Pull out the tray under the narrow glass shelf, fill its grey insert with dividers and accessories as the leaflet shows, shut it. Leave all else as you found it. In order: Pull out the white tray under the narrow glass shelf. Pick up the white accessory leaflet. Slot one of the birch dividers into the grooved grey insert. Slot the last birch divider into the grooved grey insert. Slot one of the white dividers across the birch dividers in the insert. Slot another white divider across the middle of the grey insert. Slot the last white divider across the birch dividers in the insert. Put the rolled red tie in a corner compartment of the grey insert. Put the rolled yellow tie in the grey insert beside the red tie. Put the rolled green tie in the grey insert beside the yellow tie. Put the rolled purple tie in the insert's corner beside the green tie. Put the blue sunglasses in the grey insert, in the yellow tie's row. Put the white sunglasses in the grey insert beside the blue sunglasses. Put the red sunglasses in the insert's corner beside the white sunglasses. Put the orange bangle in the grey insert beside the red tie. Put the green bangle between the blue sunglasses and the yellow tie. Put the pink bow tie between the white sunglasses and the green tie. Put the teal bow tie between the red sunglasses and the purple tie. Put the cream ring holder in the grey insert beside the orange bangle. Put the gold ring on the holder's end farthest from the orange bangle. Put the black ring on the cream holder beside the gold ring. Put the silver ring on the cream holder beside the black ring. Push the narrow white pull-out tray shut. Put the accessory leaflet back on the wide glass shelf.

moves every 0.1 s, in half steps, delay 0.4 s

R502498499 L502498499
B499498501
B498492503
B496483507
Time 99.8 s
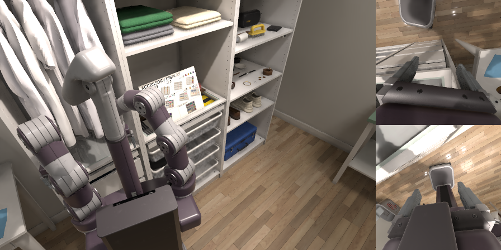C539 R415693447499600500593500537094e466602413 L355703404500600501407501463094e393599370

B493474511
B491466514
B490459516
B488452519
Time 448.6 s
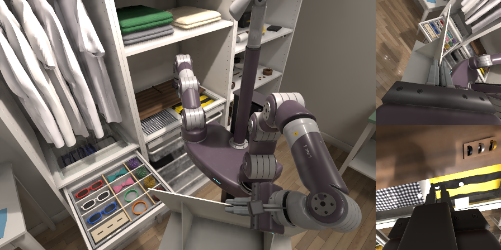C539 R480706593498600510578496562015e491617527 L524625328436564544519458589007e563584370

B464479500
B455473500
B450470500
B449470500
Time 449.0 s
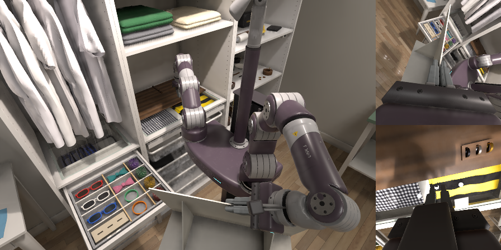C539 R481705597498599510578495562015e493617532 L525626332436563544519458589007e565584375

B453472500
B460476500
B469482500
B481489500
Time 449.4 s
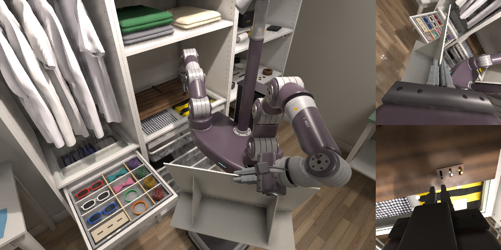C539 R489706618498600510578496562015e500617549 L534625354436564543519458589007e571584392

hold
hold
hold
hold
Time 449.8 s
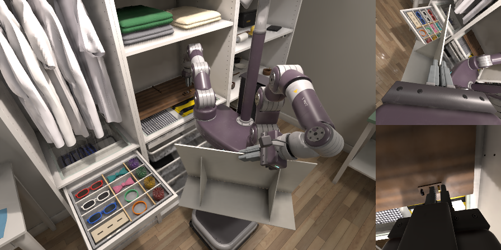C539 R496707636498600509578496562015e507616569 L540625372436564543519458589007e579584412

hold
R503502503
hold
hold
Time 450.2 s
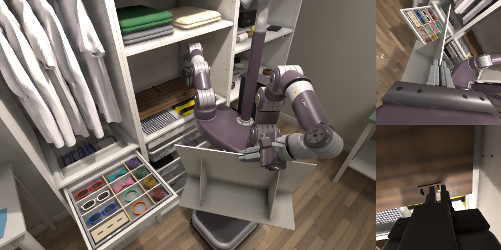C539 R495706635498599510578495562015e507616570 L539626370436563544519458589007e579584412

hold
hold
hold
hold
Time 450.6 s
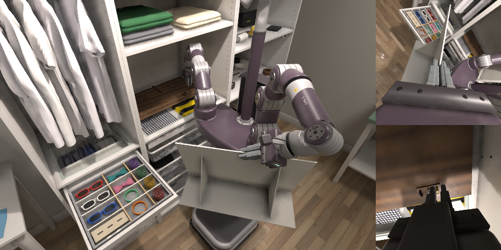C539 R496706636498600510578496562015e507617570 L540625372436564543519458589007e579584413

hold
hold
hold
R507522483493498498500
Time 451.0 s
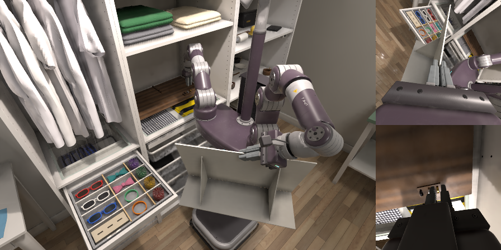C539 R496706636498600510578496562015e507617570 L540625371436564544519458589007e579584413

R512546471486498496500
R510550478486498496500
R503540491491500499500
R501522497496500499500
hold
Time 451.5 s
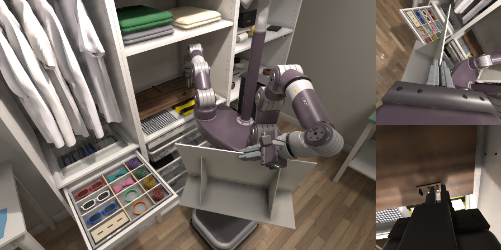C539 R497710633499600506578497563015e507618570 L540625371436564544519458589007e579584413

hold
R499496496500500500485
hold
R499498498
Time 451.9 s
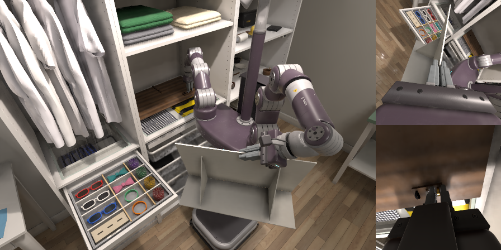C539 R498717632500600500578500563015e507624573 L540625372436564544519458589007e579584413

hold
hold
hold
hold
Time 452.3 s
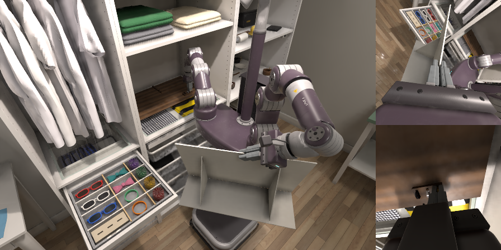C539 R497717632500600500578500563004e507624573 L540625371436564544519458589007e579584413

hold
R501498497
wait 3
R501476497504500501500
R501452496507500502500
R504432480506500500500
R507428464
R505450471
hold
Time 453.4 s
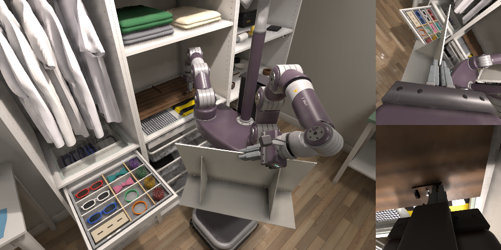C539 R498715632500600501578500563005e507622573 L540625372436564543519458589007e579584413

R499498498498500501500
R498500501
hold
hold
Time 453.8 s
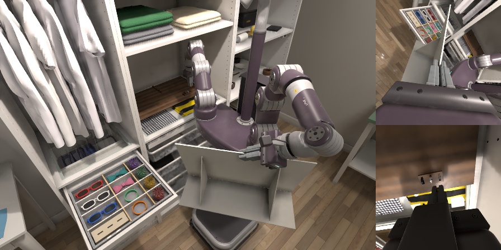C539 R499703627500600504578498563005e508611566 L540625371436563544519458589007e579584413

B507503500
B518508500
B530514500
B541519500
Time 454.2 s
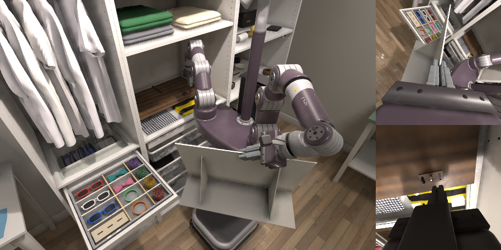C539 R498703627499600503578498563005e508611566 L540625372436564543519458589007e579584413

B549522501
B554524501
B557526500
B556525500
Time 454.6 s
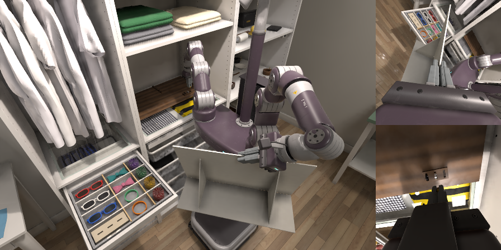C539 R496703621499600503578499563005e505610559 L537625366436564543519459589007e575584406

B551523500
B543520500
B533515500
B522510501
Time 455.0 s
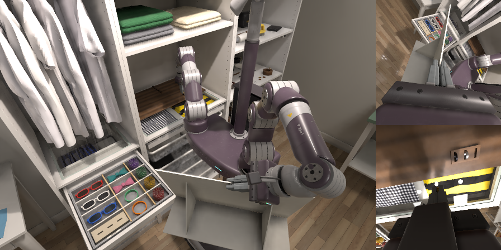C539 R484702597499600503577498563005e494611537 L525625342436563543519458589007e564584384

hold
hold
hold
hold
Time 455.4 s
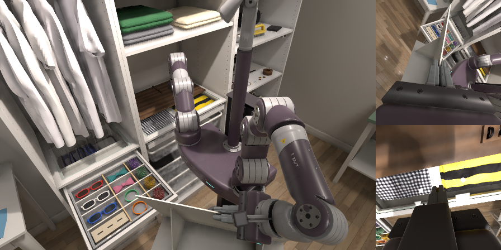C539 R474702577500600504577498563005e484611516 L515626321436563544519458589007e554584364

hold
hold
hold
hold
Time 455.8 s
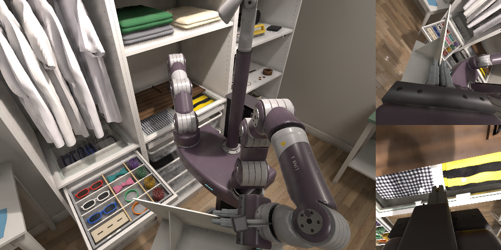C539 R474703577499600503577498563005e484611516 L516625322436564543519458589007e554584363

hold
hold
R516498444500490500500
R530500392500480500500
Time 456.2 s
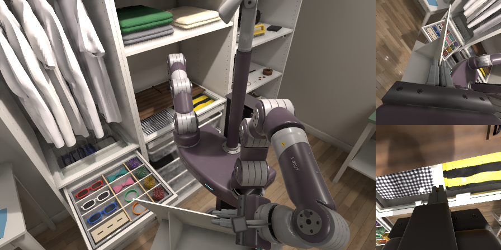C539 R473702577499600504577498563005e483611516 L515625321436563543519458589007e554584363

R537498368500476500500
R537498366497476499500
R529500369497474497500
R521502369497472497500
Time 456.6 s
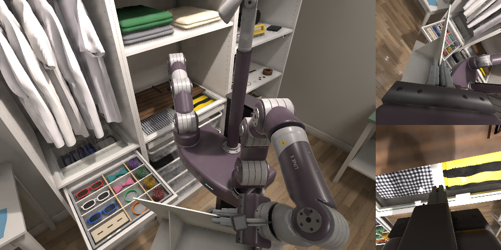C539 R474703573499600503576498565005e484608513 L515625322436564543519458589007e554584363

R504504368496472499500
R485506368496472499500
R460508376497472499500
R438508386497474499500
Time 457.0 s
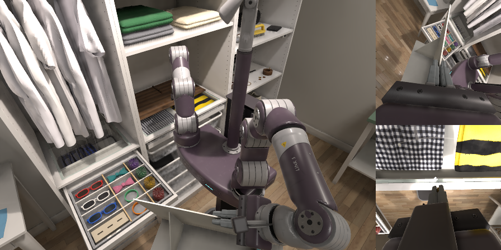C539 R482703545499600504563497578005e488594497 L516625321436563543519458589007e554584363

R422510395497474499500
R413512400496474501500
R411512400497474503500
R416512397497476503500
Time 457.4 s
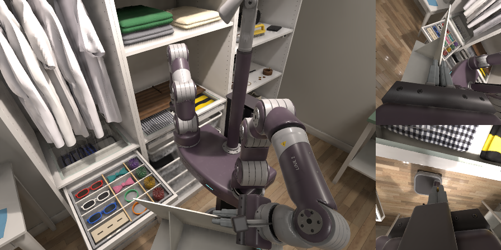C539 R479705518500600503545497589005e487588482 L516625321436563543519458589007e554584363

R425510392496476501500
R430510388496474501500
R433512383495474504500
R439512381494476502500
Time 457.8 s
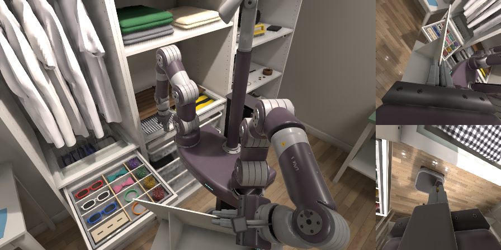C539 R459708494501600503526496597005e476587470 L515625321436564543519458589007e554584363

R444512379494478502500
R444510379494478502500
R446510379496476501500
R447510376496474499500
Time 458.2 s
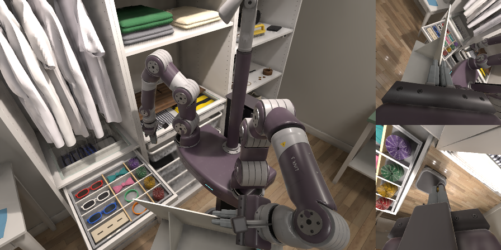C539 R445710473500600503510497599005e469588462 L516625321436563543519458589007e554584363

R449510376494474500500
R452510377494474502500
R452510377496474501500
R452510377496474501500
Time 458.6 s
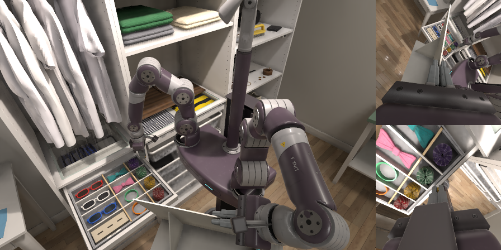C539 R432712444500600503490497600005e458592445 L515625321436563543519458589007e554584363

R452510377496474499500
R452510377496476499500
R451510375496476501500
R451510375496476501500
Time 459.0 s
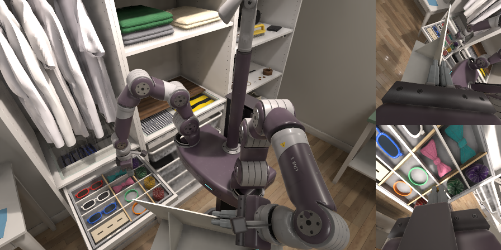C539 R421715418500600502472498596005e452598430 L515625321436563543519458589007e554584363

R454508376496476501500
R454508378496474501500
R457512386496476501500
R462514403496478501500
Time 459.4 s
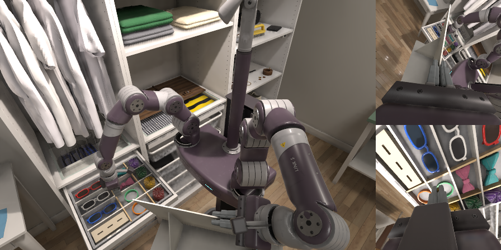C539 R412717395501600501457499590005e448606419 L515625321436563543519458589007e554584363

R476520438
R489522472
R498514492
hold
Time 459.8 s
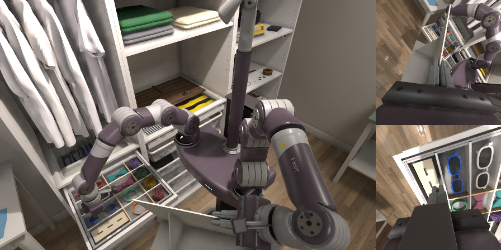C539 R403719369501600501442500581005e443620406 L515625321436563543519458589007e554584363

R500498500
hold
hold
hold
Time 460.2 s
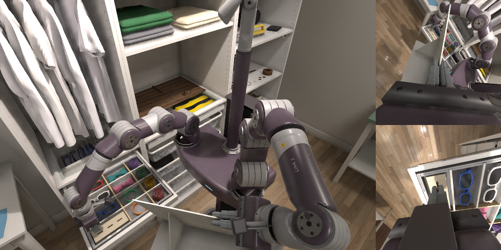C539 R399723360500600499437501578005e442629401 L515625321436563543519458589007e554584363

hold
R501498504
hold
R501498504
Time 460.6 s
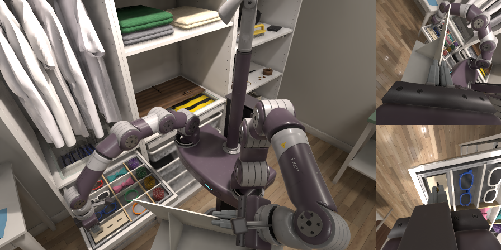C539 R399723360500600499437501578005e442629401 L515625321436563544519458589007e554584363

R500498506
R500498506
hold
hold
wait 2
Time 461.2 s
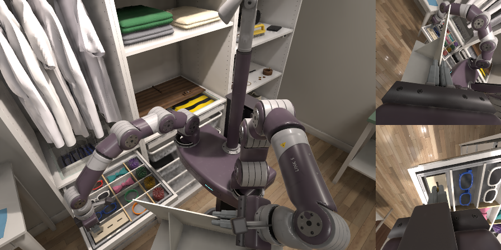C539 R399723360500600499437501578005e442629401 L515625321436563543519458589007e554584363

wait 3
R503506501500498500500
R504514499
R503518497501498502500
R501518497
R502514499
R502510499
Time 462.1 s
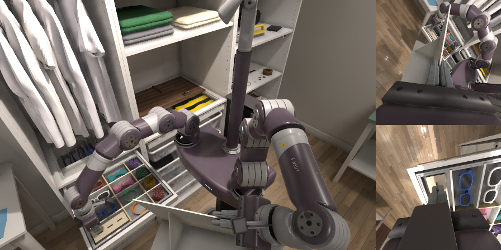C539 R399724360500600499437501577005e441629401 L515625321436563543519458589007e554584363

R503510501
R501508502
R501504502
hold
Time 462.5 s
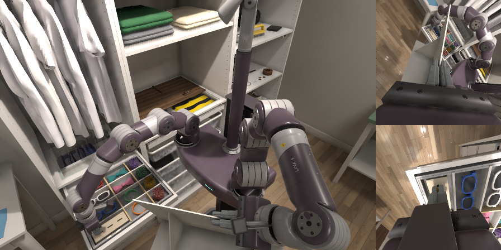C539 R399728359500600500436500577005e441632400 L515625321436563543519458589007e554584363

hold
hold
hold
R501504504
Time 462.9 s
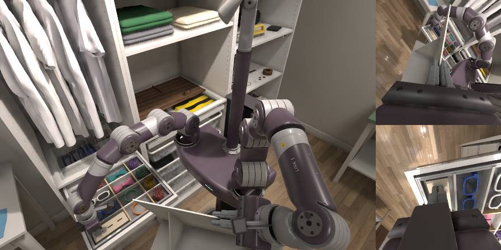C539 R399730359500600500436500577005e441634399 L515625321436563543519458589007e554584363

R501508504
R501506502
hold
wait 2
R501498504500500500510
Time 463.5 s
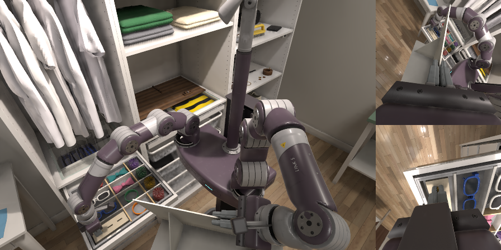C539 R400731360500600500436500577005e441634399 L515625321436563543519458589007e554584363

R501498504500500500509
hold
hold
hold
hold
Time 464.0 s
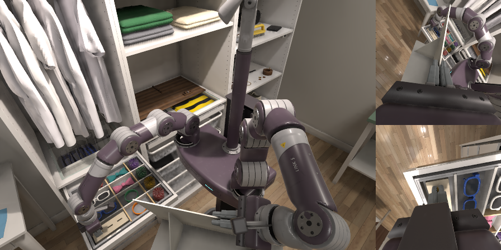C539 R400731359500600500436500577007e441635399 L515625321436563543519458589007e554584363

R501460502
R504426511
R519432553500510500500
R536458600502518499500
R546476624502522499500
R549484631502524499500
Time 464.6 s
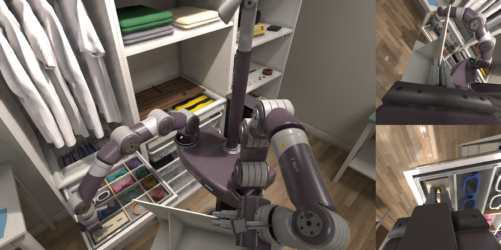C539 R400728359500600500436500577014e441632400 L515625321436563544519458589007e554584363

R549486631504526499500
R551488631504526499500
R551488631504524499500
R551488631504524499500
